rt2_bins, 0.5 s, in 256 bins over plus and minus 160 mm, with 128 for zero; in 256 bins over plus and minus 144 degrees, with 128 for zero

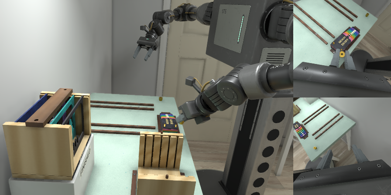R 414 -366 167, 50 50 -71, 71 -71 1, 63. L 370 199 79, 22 -67 -71, -95 -32 0, 16. Camera 662 876 441, -22 -90 -37, -98 21 6

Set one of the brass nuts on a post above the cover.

0 128 128 128 128 128 128 108 134 110 122 128 128 128 230
